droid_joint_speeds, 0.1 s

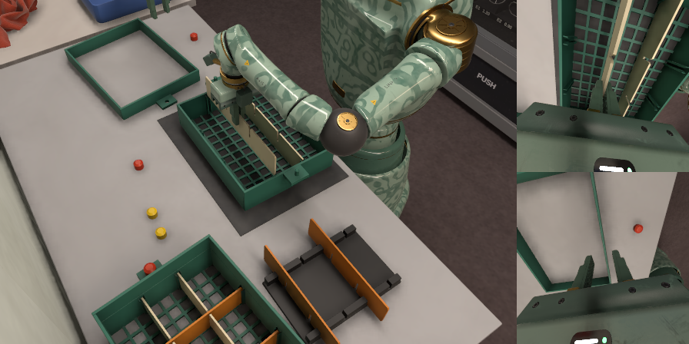R joints 124 66 -113 93 -115 105 -114, 512 -424 149, 0 -1 -100, -96 -27 1, 34. L joints 90 18 -75 96 126 -129 36, 493 45 118, 0 1 -100, -100 -8 0, 3. Torso joints 248. Base. Camera 833 782 935, -29 -55 -79, -88 47 0

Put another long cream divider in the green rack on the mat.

[0.00, 0.00, 0.00, 0.00, 0.00, 0.00, 0.00, 0.69, -0.23, 0.01, 0.00, 0.00, -0.29, 0.10, -0.12, 1.00, 0.000, 0.000, 0.000, 0.00]
